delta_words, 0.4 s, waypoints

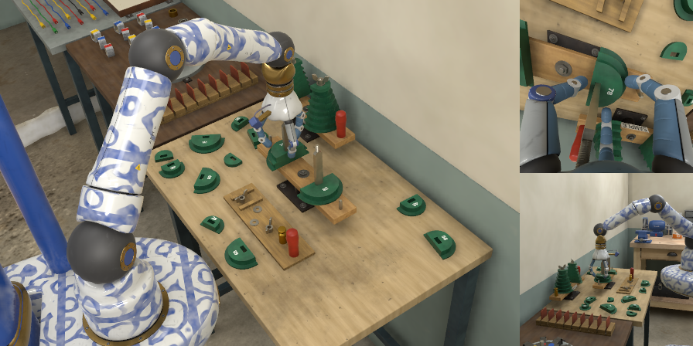R -33 941 1150, 0 100 -1, -33 1 95, 63, tips 0 -39 146, 34 19 146, -34 20 146. Base. Camera 1040, -7 67 74, 100 10 0

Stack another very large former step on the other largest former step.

R up 15 open 1t500500500i500500500m500500500 B500500500
